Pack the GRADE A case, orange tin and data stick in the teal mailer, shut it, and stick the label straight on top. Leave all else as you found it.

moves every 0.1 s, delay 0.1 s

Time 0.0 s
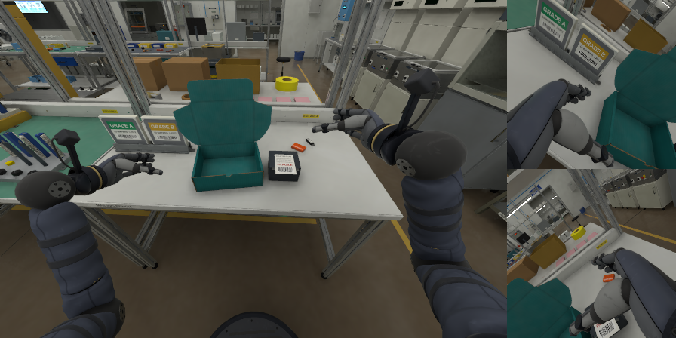C543 R553555347431532565569500573096t515488623i521606624m504606625r487607622l472604602e608607279 L428589344574546548561483422096t515512623i521394624m504394625r487393622l472396602e419629257

hold
R500498500 L500497500
R500491500e500491500 L500491500e500491500
R500483500e500483499 L500483500e501483499
R500476499e500477501 L500477499e500477500
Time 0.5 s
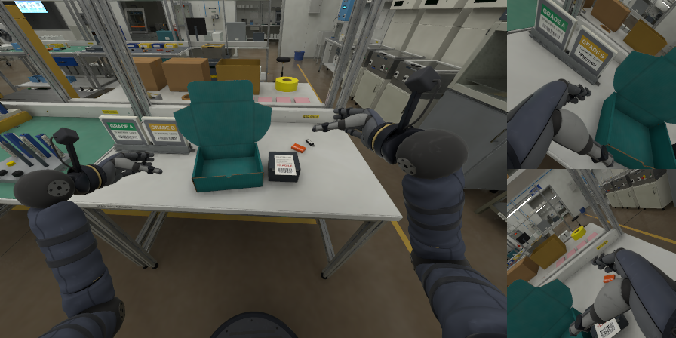C543 R553554347431532565569500573096t515488623i521606624m504606625r487607622l472604602e608608279 L428588344574546548561483422096t515512623i521394624m504394625r487393622l472396602e419630257

R500473499e499475505 L500473499e498476504
R500476500e500477503 L500475500e498477503
R500479501e500479500 L500479501e500479500
R500479500e500479500 L500480500e500479499
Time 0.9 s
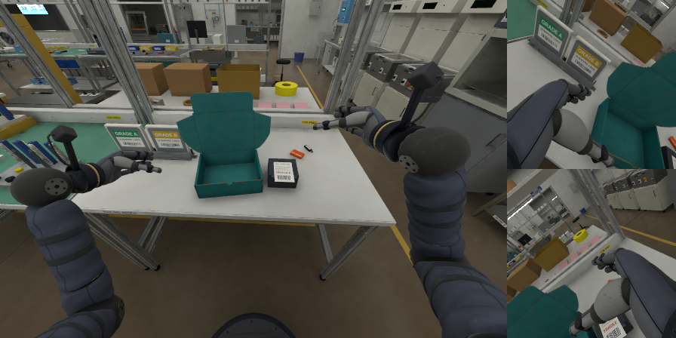C543 R553553347431532565569500573096t515488623i521606624m504606625r487607622l472604602e608607280 L428587344574546548561483422096t515512623i521394624m504394625r487393622l472396602e418629258

R500478499e500479500 L500479499e500479500
R500483499e501482497 L500483499e501481497
R500491500e501488494 L500490500e503486495
R500497500
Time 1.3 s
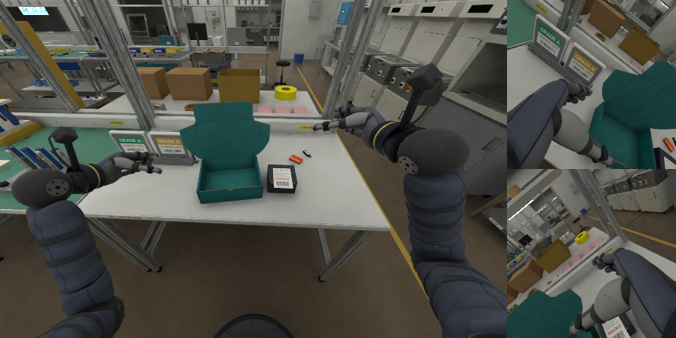C543 R553554347431532565569500573096t515488623i521606624m504606625r487607622l472604602e608607280 L428588344574546548561484422096t515512623i521394624m504394625r487393622l472396602e418630258

hold
hold
hold
hold
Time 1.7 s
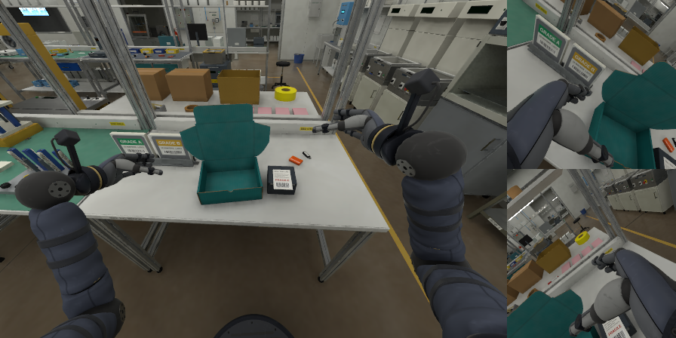C543 R553555347431532565569500573096t515488623i521606624m504606625r487607622l472604602e608607278 L428589344574546548561483422096t515512623i521394624m504394625r487393622l472396602e419629256

B505500500
B519500501
B534500502
B542500503
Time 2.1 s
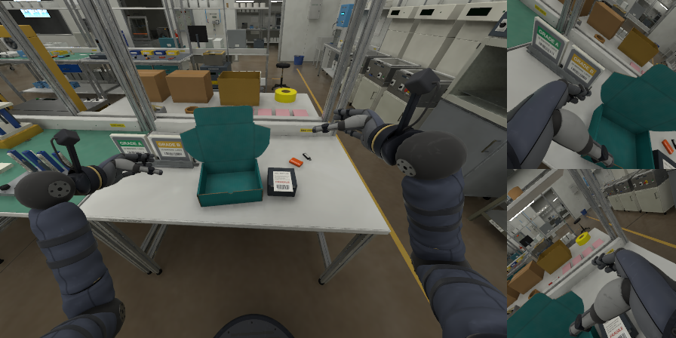C543 R553554348431532565569500573096t515488623i521606624m504606625r487607622l472604602e608608279 L428588344574546549561484422096t515512623i521394624m504394625r487393622l472396602e419629257

B540500502
B530500502
hold
hold
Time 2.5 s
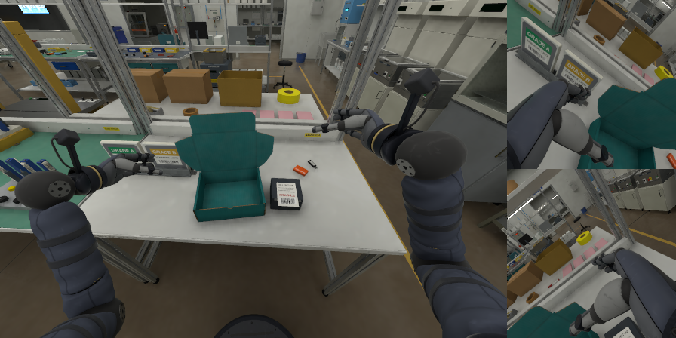C543 R553555347431533565569501573096t515488623i521606624m504606625r487607622l472604602e608607276 L428589343574547548561483422096t515512623i521394624m504394625r487393622l472396602e419629254

hold
hold
hold
hold
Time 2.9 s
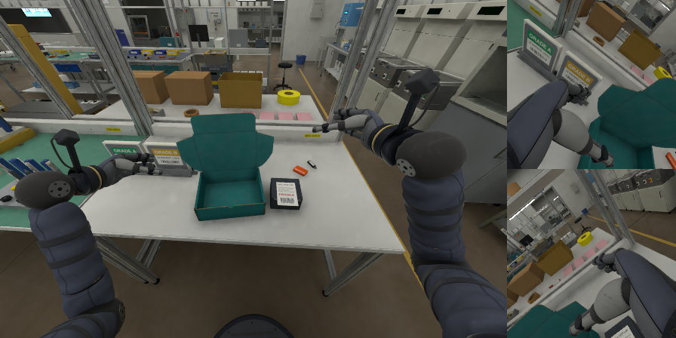C543 R553554347431532565569500573096t515488623i521606624m504606625r487607622l472604602e608607279 L428588344574546548561484422096t515512623i521394624m504394625r487393622l472396602e419629257

hold
hold
hold
hold
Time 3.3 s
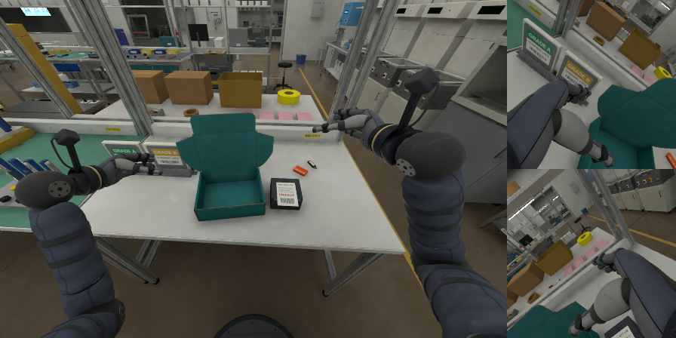C543 R553554347431532565569500573096t515488623i521606624m504606625r487607622l472604602e608607279 L428588344574546548561484422096t515512623i521394624m504394625r487393622l472396602e419629257

hold
Lr500503501
Li501500500m501500500r500525500l501510505
Li502500500m502500500r501555484l504540505
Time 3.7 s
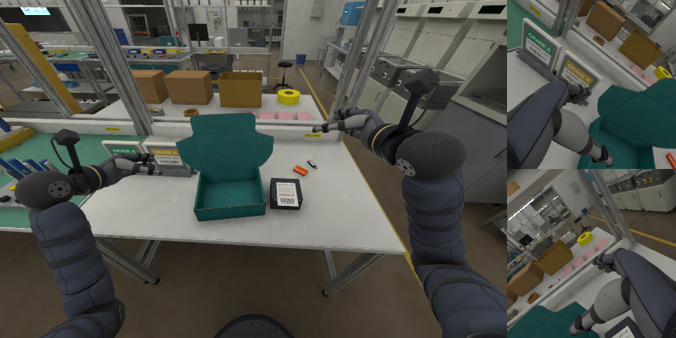C543 R553555347431532565569500573096t515488623i521606624m504606625r487607622l472604602e608607279 L428589344574546548561483422096t515512623i521394624m504394625r487395622l472396602e419629257

Lr502560458l507562484
Li502500500r503540446l506553457
Lr501514460l503526455
Lr501502483l500504472
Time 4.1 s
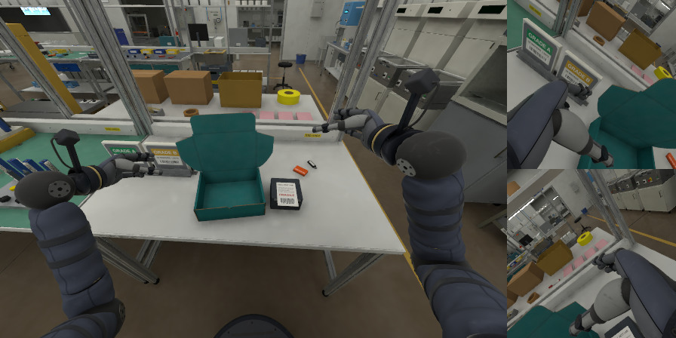C543 R553555347431532565569500573096t515488623i521606624m504606625r487607622l472604602e608607279 L428589344574546548561483422096t515512623i523395624m506394625r490460576l479461578e419629257

Lr500500495l500500493
Ll501500498
Ri499500500m500491500r500498500 Ll501500498
Ri497500500m500470494r500475500l501490505
Ri495500500m501447474r501445484l504460505
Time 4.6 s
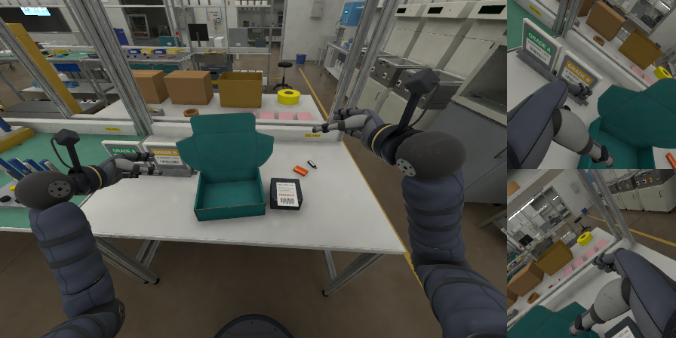C543 R553555347431532565569500573096t515488623i521606624m504605625r487606622l472604602e608607279 L428589344574546548561483422096t515512623i524395624m506394625r490460566l479462562e419629257

Ri495500500m502448453r502440459l507438484
Rm502468456r503460446l506447457
Rr501486460l503474455
Rm501499492r501498482l500496472
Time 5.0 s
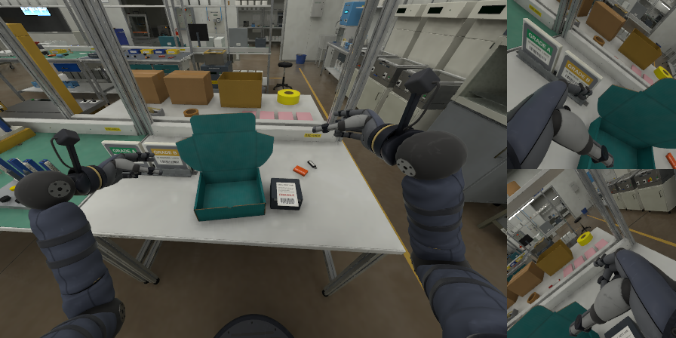C543 R553555347431532565569500573072t515488623i516605624m506545583r489542585l478543589e608607279 L428589344574546548561483422096t515512623i524395624m506394625r490460566l479461560e419629257

Rm500500498r500500495l500500493
Rl501500498
Rl501500498 L499500500t500497501i500506501m500503500
L495500504500501503500t500489501i500515501m500512500
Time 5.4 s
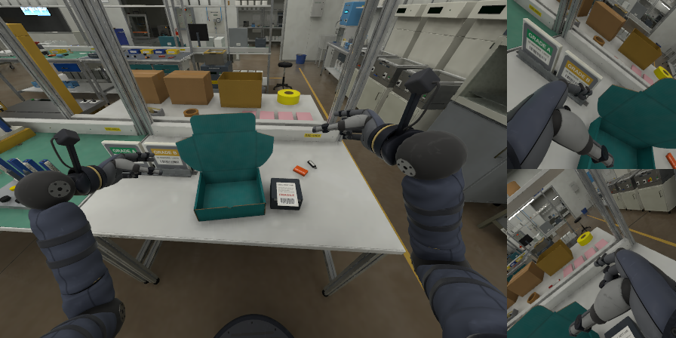C543 R553555347431532565569500573072t515488623i515605624m506544575r490540566l479538562e608607279 L428589344574546548561483422096t515512623i524396625m506394625r490460566l479461560e419629257

L490501510499502508500t500488501i500514501
L483502517499504513500t500487500i500511500m500512500
L478503521499506516500t500489500i500511500m500512500
L477502523499506518500t500487500i500511500m500512500
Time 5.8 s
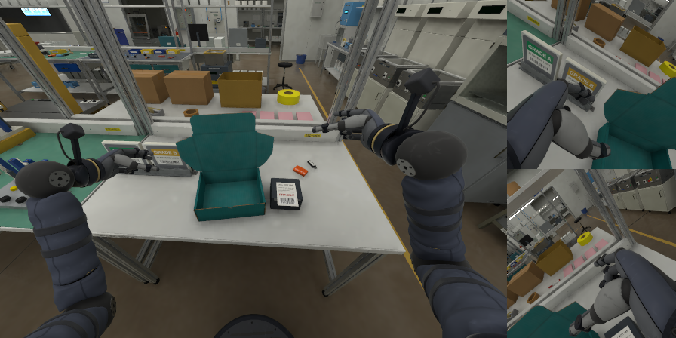C543 R553555347431532565569500573072t515488623i515605624m506544575r490540566l479538560e608607279 L422590349569557545559491420074t515498624i524411626m506407625r490460566l479461560e414626259

L477502522499506519500t500486500i500511500m500512500
L478502522499506519500i500505500m500506500
L478502521499506518500t500497500i500503500m500505500
L479503521499506518500t500502500m500501500
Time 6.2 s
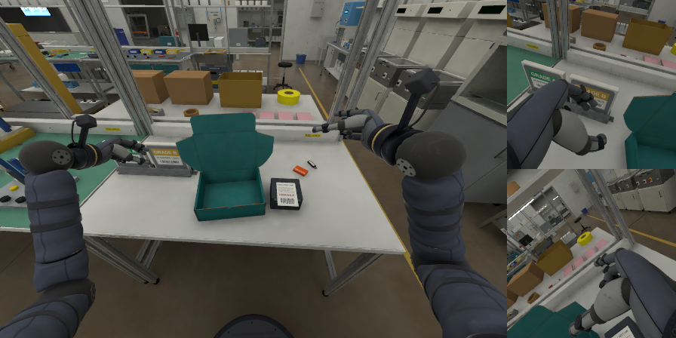C543 R553555347431532565569500573072t515488623i515605624m506544575r490540566l479538560e608607279 L412591358555575537551504414048t515484624i524422626m506420625r490460566l479461560e404617264

L479503521499506519500t500494499i500506499m500505499r500500499l500499498
L480503521499505519500t500499500i500501500m501502500r500499500l500499499
L481502520499505519500t500492499i500504499m500505499
L481503520499506518500t500501500i500498500m500500501r500500501
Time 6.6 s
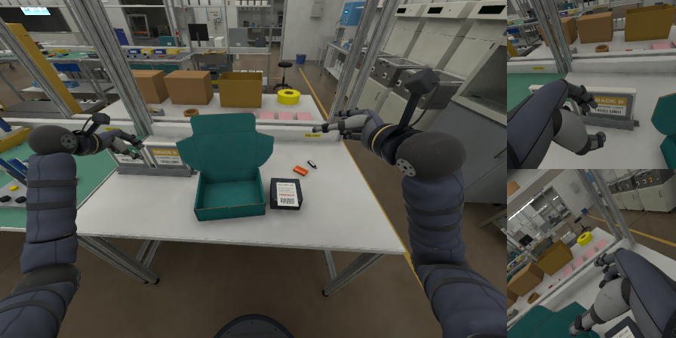C543 R553555347431532565569500573072t515488623i515605624m506544575r490540566l479538560e608607279 L403593367535588531541515410042t515482624i524426625m506424625r490460565l479461559e398609269

L481503520499506518500i500498500
L481503520500506519500
L481503519500506519500
L481504519499506518500
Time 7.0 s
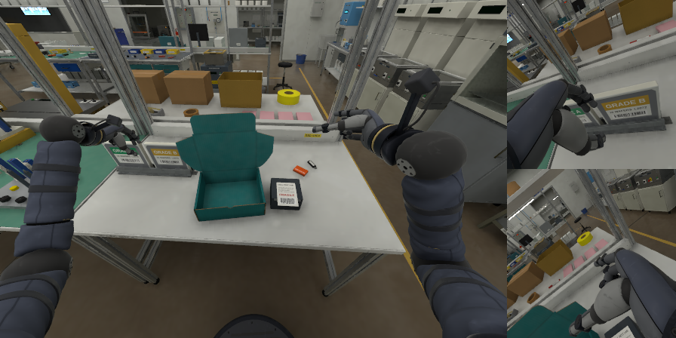C543 R553555347431532565569500573072t515488623i515605624m506544575r490540566l479538560e608607279 L393595376513595527526523406043t515482624i524424625m506424626r490460566l479461559e395601273

L481504520499506518500m500500499
L481504520499506519500
L481504520499506519500
L480504520499506519500
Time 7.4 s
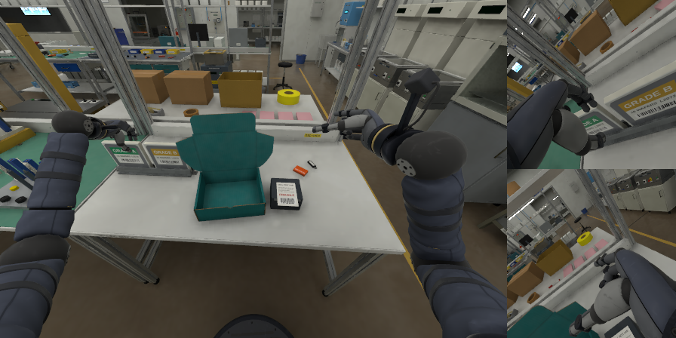C543 R553555347431532565569500573072t515488623i515605624m506544575r490540566l479538560e608607279 L384597384488596525511526404044t515482624i524424625m506424625r490460566l479461559e394595278

L480505520500506519500
L479505521500506518500
L479506521499506518500
L478505522499506519500
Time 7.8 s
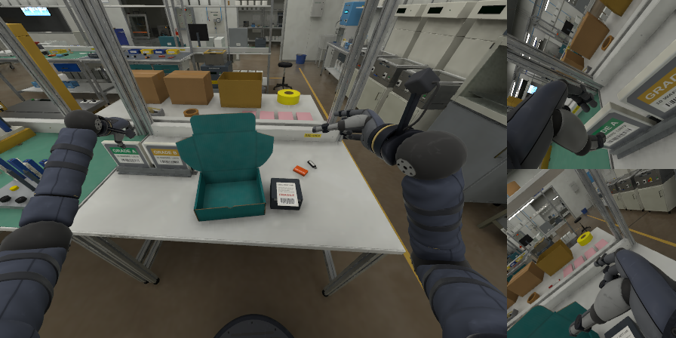C543 R553555347431532565569500573072t515488623i515605624m506544575r490540566l479538560e608607279 L374599393465590526495526404044t515482624i524424625m506424625r490460566l479461559e396590283

L479505522499506518500
L482504518500505515500
L487504512500503510500
L494502506500502505500
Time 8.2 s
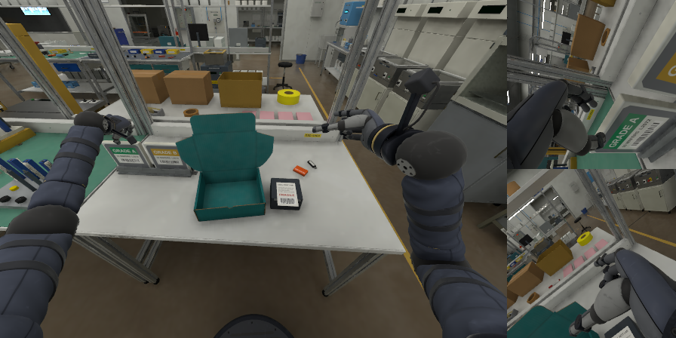C543 R553555347431532565569500573072t515488623i515605624m506544575r490540566l479538560e608607279 L365600401447580528481521404044t515482624i524424625m506424625r490460566l479461559e399584289

L498500502
hold
hold
hold
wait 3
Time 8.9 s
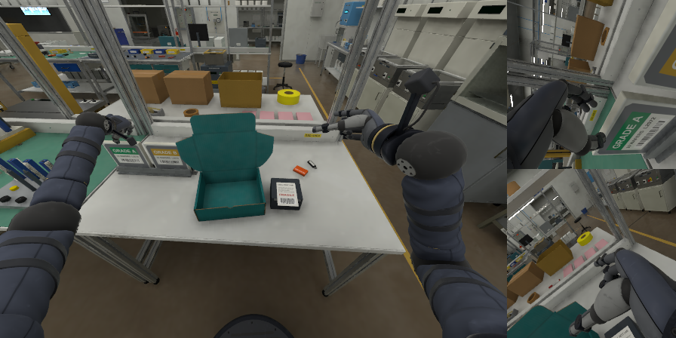C543 R553555347431532565569500573072t515488623i515605624m506544575r490540566l479538560e608607279 L364601403445579529480521404044t515482624i524424625m506424625r490460566l479461559e400583290

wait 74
L498507500t500498500i500502500m500502500
L495515500t500495500i500505500m500504500
L493520499
L493521499i500505500m500504500
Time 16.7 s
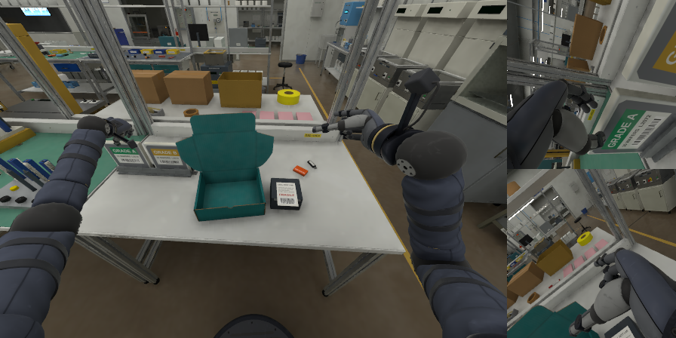C543 R553555347431532565569500573072t515488623i515605624m506544575r490540566l479538560e608607279 L362605403445579529480521404038t515480624i524427625m506426625r490460566l479461559e400583290

L494520499t500497500i500505500m500504500
L495517499i500505500m500504500
L497509500t500497500i500505500m500504500
Lt500497500i500505500m500504500
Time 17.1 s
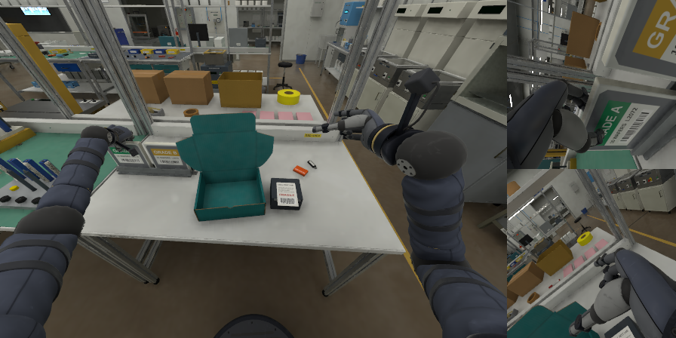C543 R553555347431532565569500573072t515488623i515605624m506544575r490540566l479538560e608607279 L360613402445579528480521404030t515476624i524433625m506431625r490460566l479461559e400585289

Lt500497500i500505500m500504500
Lt500497500i500505500m500504500
Lt500497500i500505500m500504500
Lt500496500i500501500m500504500
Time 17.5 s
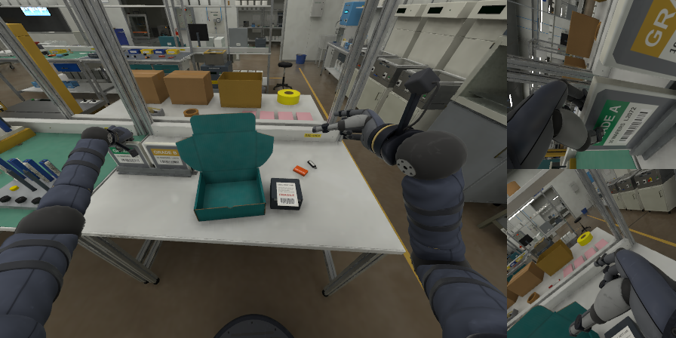C543 R553555347431532565569500573072t515488623i515605624m506544575r490540566l479538560e608607279 L360613402445579529480521404021t515473624i524438626m506436625r490460566l479461559e401585290

Lm500504500
Lt500501500m500504500
Lt500495499i499505499m500502499
Lt501483495i498511497m500507497r500500497l500500498
Lt503471489i497515494m500511494
Lt503469488i497515494m499513494r500500497l501500497
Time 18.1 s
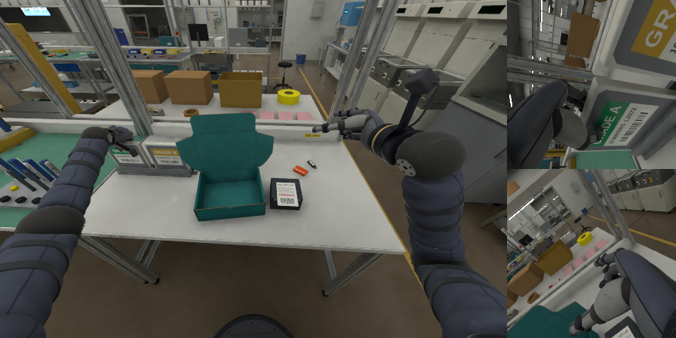C543 R553555347431532565569500573072t515488623i515605624m506544575r490540566l479538560e608607279 L360613402445579529480521404017t515471624i524440626m506439625r490460566l479461559e401585290

Li498516493m499514493r500500497
Li498517494r500500497l501499498
Lr500500497l500500498
Li497516494r500500497l500500498
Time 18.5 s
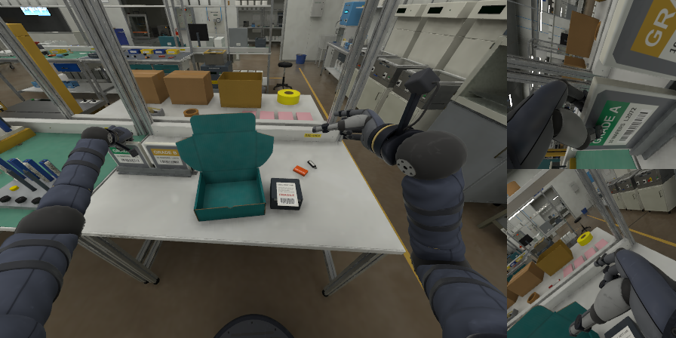C543 R553555347431532565569500573072t515488623i515605624m506544575r490540566l479538560e608607279 L360613402445579528480521404015t515470624i524440626m506440625r490460560l479460555e401585290

hold
R501503502t500506502i500488502 L501496500r500499497l500499498
R502511506499500498500t500512502i500483502 L501486500
R504520513497500497500t500511501i500484501 L500473499501500501500
R506530519496499495500t500511500i500496500 L501461495501501501500m499513494r500499498l500499498
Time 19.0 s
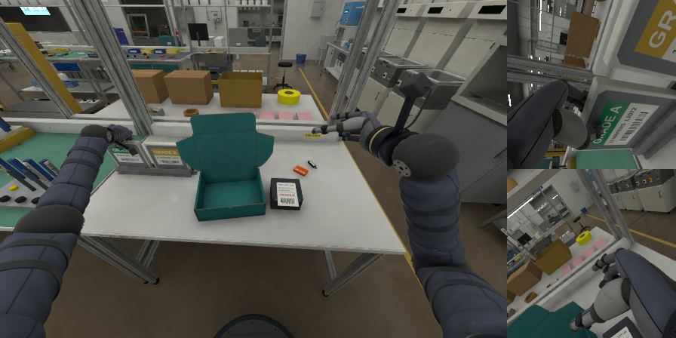C543 R553558349432534564569500573057t515496625i515592626m506544575r490540566l479538560e609608277 L360610402445579528480520404015t516470624i524441626m506440625r490459558l479459553e401585289

R508538523495499494500t500509500i500497500 L504461484499504502500
R509542526495500493500i500491500m500500499l500501499 L506469467497509503500
R508543526495500493500t500501500i500499500m500500499e502505490 L508480452495513504500r499498499
R507542526495500493500t500507500i500493500e502503493 L508486444495514505500
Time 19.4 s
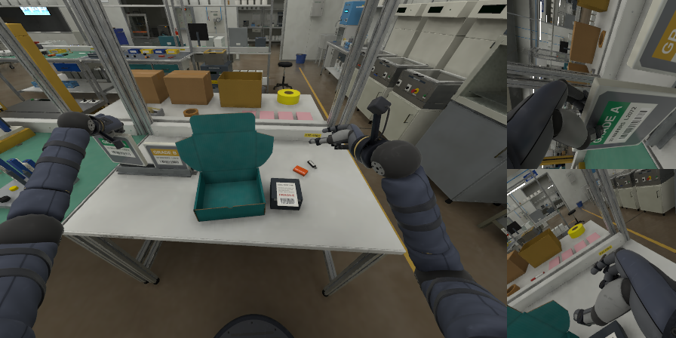C543 R556575360435545561568499574043t515506625i515584626m506544574r490540566l479539560e609612272 L362597393445578531471517406015t516470624i524441625m506441624r490459556l478458551e393585283

R507542526494500493500t500501500i500504500m500500501 L510487442494515505500
R508542527494500493500m500500501 L513487443494516505500
R509542527495500493500 L518487445494516506500
R508542527495499494500 L525488448493516506500
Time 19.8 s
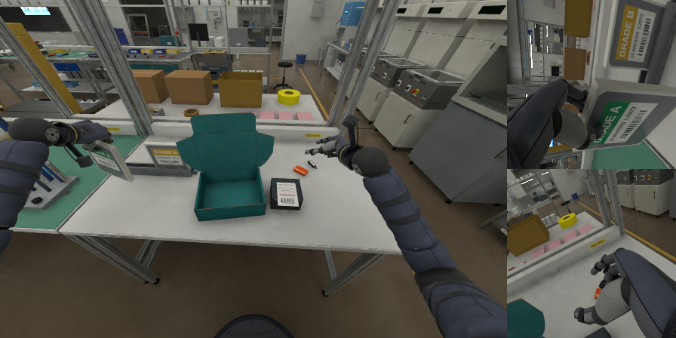C543 R560594372440557556567499574042t515508625i515586626m506544575r490540566l479539559e609613270 L367592370446576537450507414015t516470624i524441625m505441624r490457556l478458551e379587262

R507543527494499494500 L532489453493516505500
R508542527494500493500e493499510 L539489461494515505500
R508542528495500493500e492498511 L546490469494514505500
R508543528495500493500 L551491477494512504500
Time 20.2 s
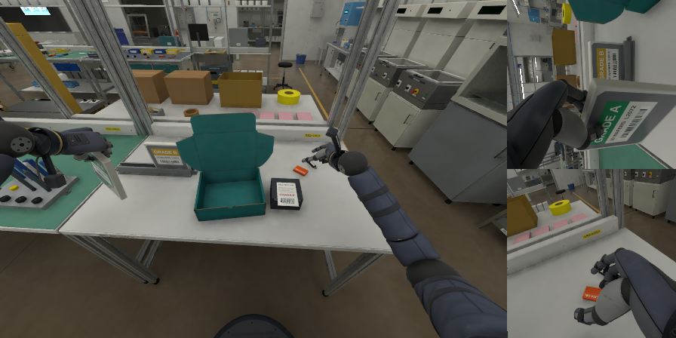C543 R563612384445567550566498575043t515507625i515587626m506544575r490540566l479539559e606614273 L381588352449575543431495427015t516470624i524441625m505441624r490457556l478458551e371580246

R508543528495500493500 L554492484495511503500
R507541527495500493500 L556493490496510503500
R506537524495500494500 L556493493496510503500
R504527518496500496500 L557494494496510503500t501469488m500511495
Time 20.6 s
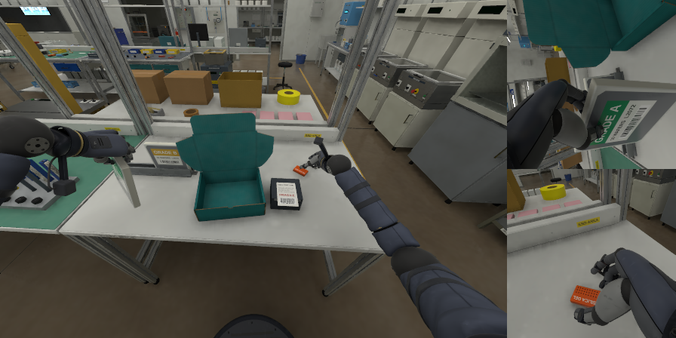C543 R566631395452576544565498576043t515507625i515587626m506544575r490540566l479539559e601613279 L404585346452575546421486440015t517471624i524441625m505441624r490457556l478458551e372580250

R503517512498500497500 L557495495496510504500
L557496497496510504500
L557498499496511504500
R501499499 L557501501495512504500
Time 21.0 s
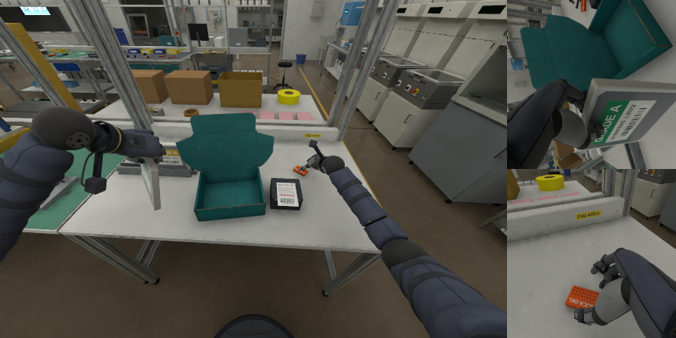C543 R567638399454579541565497576043t515507625i515587626m506544575r490540566l479539559e596612283 L429584344455575548414478454015t517470624i524441625m506441625r490457556l478458551e380584266

L557503504495513504500
L556505507495514505500
L555507510495514505500t500470487
L554509512495514505500
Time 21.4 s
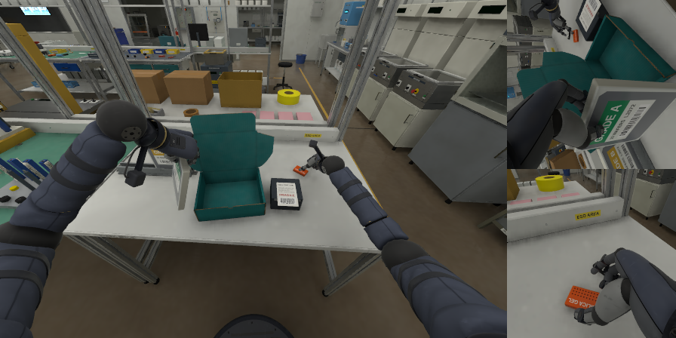C543 R567638399455579541565497576043t515507625i515587626m506544575r490540566l479539559e596612283 L453587347460576551409469473015t517470624i524441625m506441625r490457556l478458551e393585283

L553511514495515505500
L551512516495515505500
L545512516495514505500
L534509513496511504500
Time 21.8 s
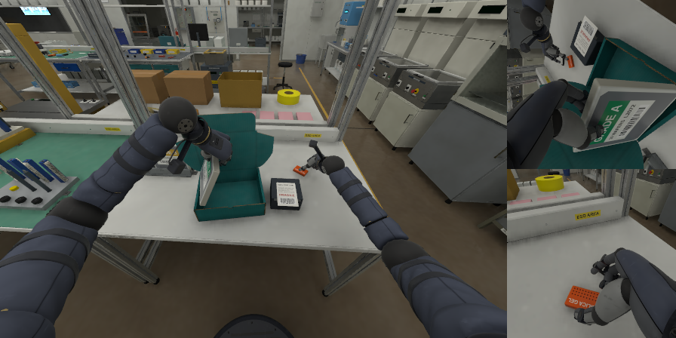C543 R567638399455579541565497576043t515507625i515587626m506544575r490540566l479539559e596612283 L475592354465577553408461496014t517470624i524440625m506441624r490457556l478458551e410585296

L522505508498507502500
L509501503499503501500
hold
L499498499t499470487m499510495
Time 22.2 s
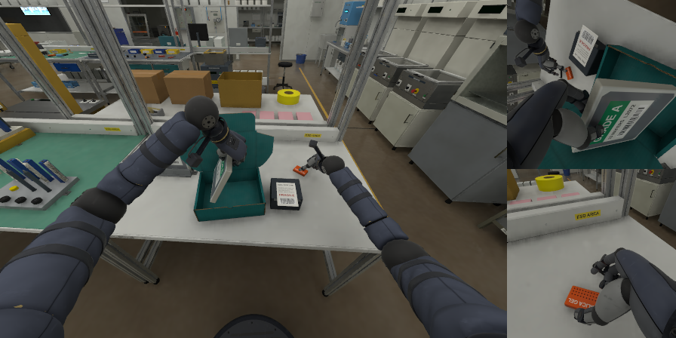C543 R567638399454579541565498576043t515507625i515587626m506544575r490540566l479539559e596612283 L483595357467578553409459505014t517470624i524441625m506441624r490457556l478458551e419583301

hold
R500502500t500502500i500496500 L501499499501500502500
R498508501 L501500499500499505500
R497514502 L501501499499499508500
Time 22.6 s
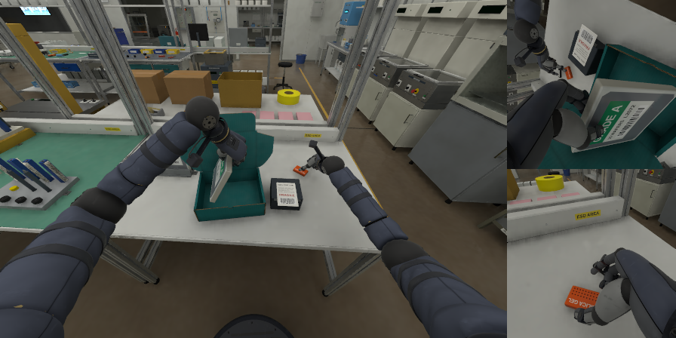C543 R567638399455579542565497576041t515508625i515585626m506544575r490540566l479539559e596613283 L483595357466578553410457505014t517470624i524441625m505442624r490457556l478458551e419583301

R496517502i500496500 L502502499499499510500
R496517502t500502500i500496500 L503507499499499510500
R497516502i500496500 L503516500499499509500
R498512502i500495500 L503525500499499508500
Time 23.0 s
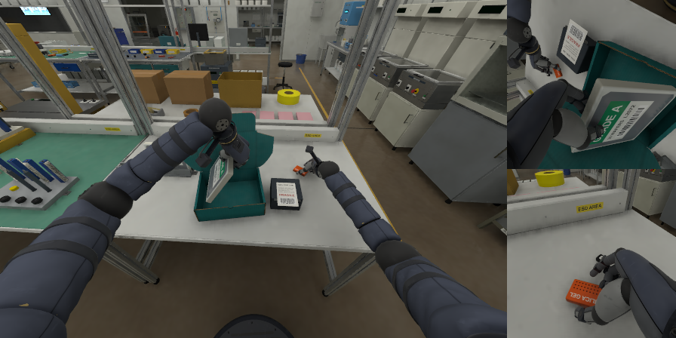C543 R565646400454579541565498576037t515510625i515580626m506544575r490540566l479539559e593614283 L483598357455573551416446504014t517470624i524441625m505442624r490457556l478458551e423581303

R498506501t500502500i500495500 L502530501499499506500t498470487m500509496
Rt499503500i500495500 L502531501500500505500
Ri500494500 L502531501500500504500
Rt499504500i500494500 L503528502500500504500
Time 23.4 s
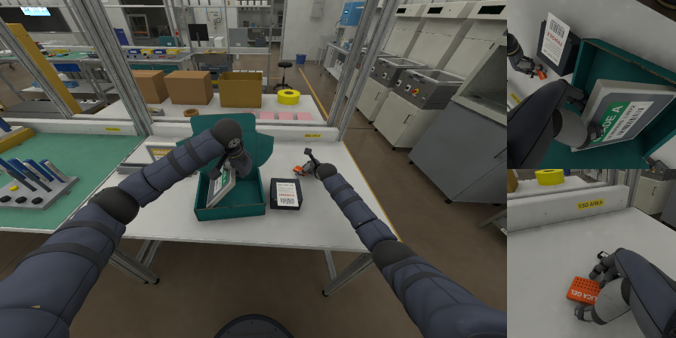C543 R565648401454579541565498576033t516511625i515575626m506544575r490540566l479539559e592615284 L484611358449570550421439504014t516470624i524441625m506441624r490457556l478458551e425585302

Ri500494500 L502523502499500504500
Rt499504500i500494500 L502518501499501504500
Rt498505499i499494499 L502513501500500503500
Ri500494499 L502508500500500503500
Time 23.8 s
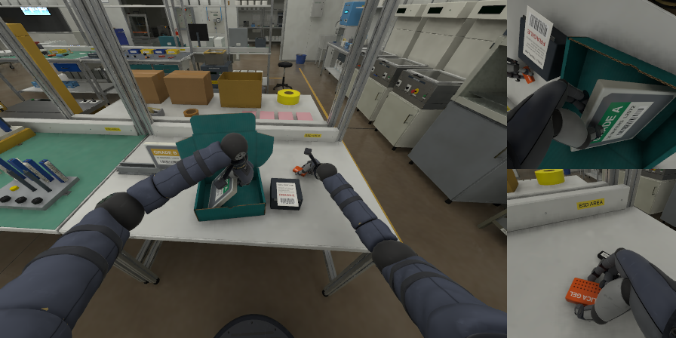C543 R565648401454579541565498576028t517513625i515568626m506544575r490540566l479539559e592615284 L484621359446568549424436505014t516470624i524441625m506441624r490457556l478458551e427589301

L501503500
Rt499517498i502484496m500500497r500500498l500500498
Rt500529494i504474490r500500497
Rt501534492i505471488m500500497l501500497
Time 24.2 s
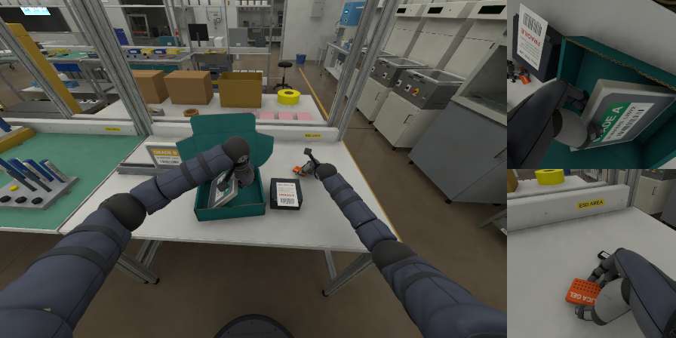C543 R564648401454579541565498576026t517513624i515565625m506544573r490540565l479539559e591615284 L485623359445567549425435505014t516470624i524441625m506441624r490457556l478458551e428590301

Rt501535491i506470488m500500497r500500497 Lt493505499i500494500m501494499
Rm500500497r500500497l501501498 Lt489525500i500492501
Rm500500497l501500498 Lt488527500i500487502m501494499
Ri506470487m500500497r500500497l500500498 L500500500500500500500t493526500i500487502m501494499
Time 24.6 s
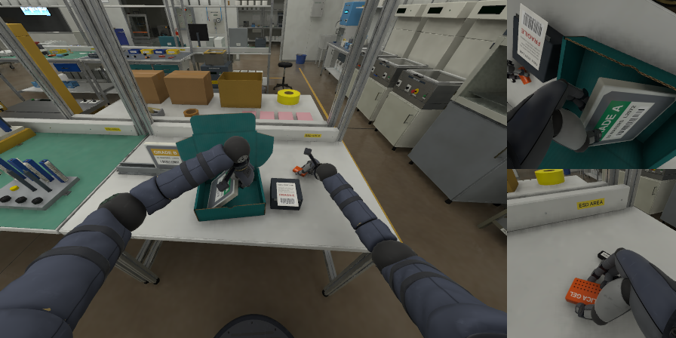C543 R565648401454579541565498576025t517515624i515565625m506544569r490540561l479540556e591615284 L485623359445567549425434505033t508482625i524434626m507434624r490457556l478458551e428590301

Lt496519497i500487501m501494498
Rm500500497r500501497l500500498 Lt497517496i502489500m501494498
Lt498514496i503491499m500494498
Rt500534491m500500497r500501498l500501498 Lt499507499i503491499m499493499
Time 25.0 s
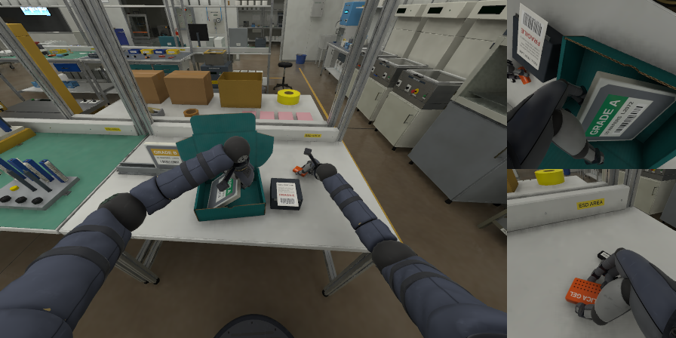C543 R565648401454579542565498576025t517515624i515565625m506544566r490540558l479540553e591615284 L485623359445567549425434505072t502508622i525419628m508423623r490457556l478458551e428590301

Li502491499m498491500
Lm498490500
Rm500501498r499501499l500501499 Lt499502499i501494498m498491500
Li501495499m500497501
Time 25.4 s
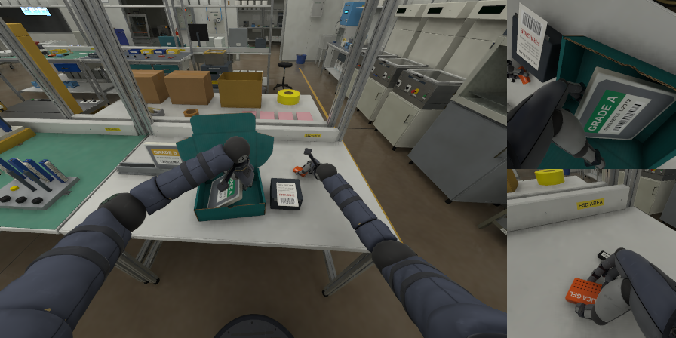C543 R565648401454579542565498576025t517515624i515565625m506544564r490541557l478541552e591615284 L484623359445567549425434505087t502512621i528408626m506411623r490457556l478458551e428590301

Li501497499m501504501
Rr500502499 Li501501500m502507501
L501501499500500498500i500507501
L502504500500500495500i499510501m501509499
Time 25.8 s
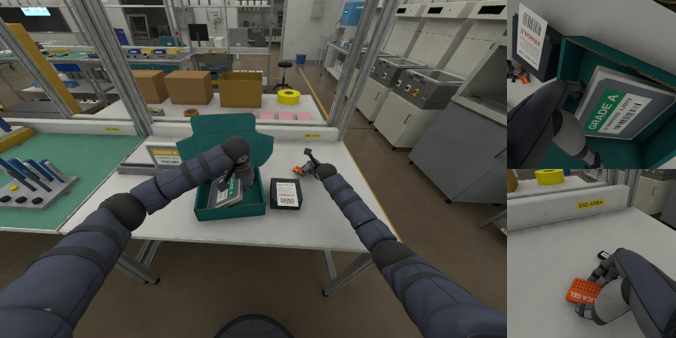C543 R565648401454579542565498576025t517515624i515565625m506545562r490542556l478542551e591615284 L485623359445567550425434504092t501514620i529405625m508411624r490457556l478458551e428590301

L503508501500500493500i498507501m500512498
L504510501500500491500i498505501m500512497
L504511501500500490500i499499501m499510498
L505512501500500490500i500496500m499504499
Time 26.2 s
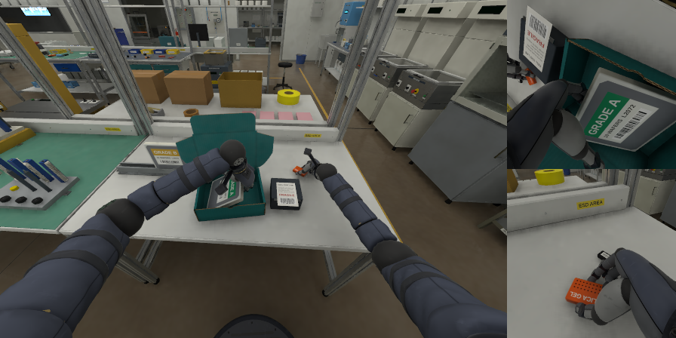C543 R564648401454579542565498576025t517515624i515565625m506545562r490543556l478542551e591615284 L486627360452573550418443504083t501514620i527413626m508421623r490457556l478458551e426593300

L505512500500500490500m498498500
L505512500500500490500i501497499m498491501
L504512501500500490500m498487501
L504514501499500491500m498487501
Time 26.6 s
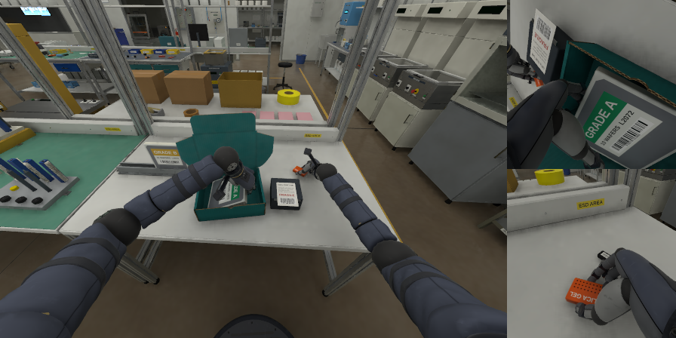C543 R565648401454579542565498576025t517515624i515565625m506545562r490543556l478542551e592615284 L489633360463579549411456504088t501514620i528408626m507416624r490457556l478458551e424598296

L502516501498500492500m500491500
L501517501497500492500i499502501m502503500
L501515502497501492500i499504501m502508499
L502513501498501491500i498506501m501509499
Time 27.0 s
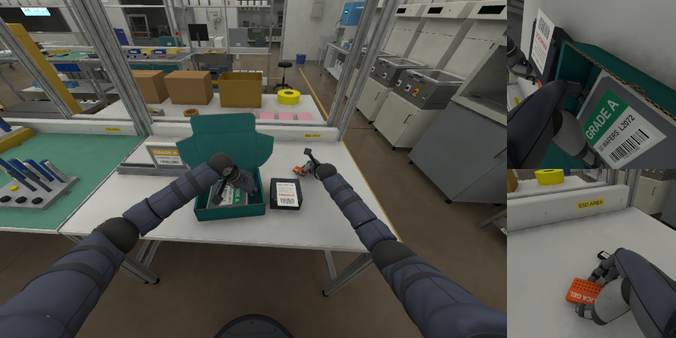C543 R565648401454579542565498576025t517515624i515565625m506545562r490543556l478542551e591615284 L490640360473584547406467506092t501514620i529407626m507408624r490457556l478458551e422602293

L501509501499501490500i498506501m501509499
L501506500499501489500i498503500m500503500
L501504500500501489500i498498499m499501501
L501504500500500489500i498495499m498499501
